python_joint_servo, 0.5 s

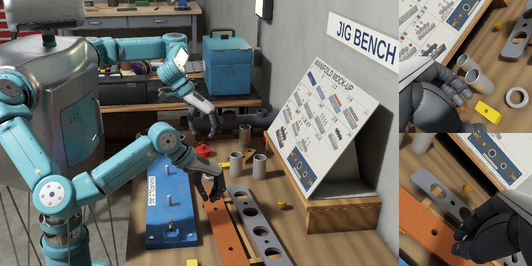R joints 53 27 -37 96 40 -79 14, 582 -149 84, 3 1 -100, 90 43 3, 1, tips 15 41 125, 21 58 125, 4 56 125. L joints 96 40 -92 120 51 -83 84, 497 127 136, 1 0 -100, -100 -1 -1, 39, tips 15 -20 124, 21 -74 125, 4 -74 125. Torso joints 307. Base. Camera 809 -1063 713, -24 87 -43, 97 26 -1
right.servo_j([0.920, 0.470, -0.648, 1.682, 0.694, -1.374, 0.246])
right.gripper.move(0.001)
right.move_thumb(0.015, 0.041, 0.125)
right.move_index(0.021, 0.058, 0.125)
right.move_middle(0.004, 0.056, 0.125)
left.servo_j([1.676, 0.691, -1.602, 2.093, 0.883, -1.449, 1.461])
left.gripper.move(0.039)
left.move_thumb(0.015, -0.020, 0.124)
left.move_index(0.021, -0.074, 0.125)
left.move_middle(0.004, -0.074, 0.125)
torso.move(0.307)
base.move(0.000, 0.000, 0.000)

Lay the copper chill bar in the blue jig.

right.servo_j([0.984, 0.457, -0.625, 1.418, 0.764, -1.251, 0.061])
right.gripper.move(0.060)
right.move_thumb(0.015, 0.008, 0.125)
right.move_index(0.021, 0.086, 0.126)
right.move_middle(0.004, 0.086, 0.125)
left.servo_j([1.715, 0.693, -1.562, 2.097, 0.944, -1.483, 1.437])
left.move_thumb(0.015, -0.019, 0.124)
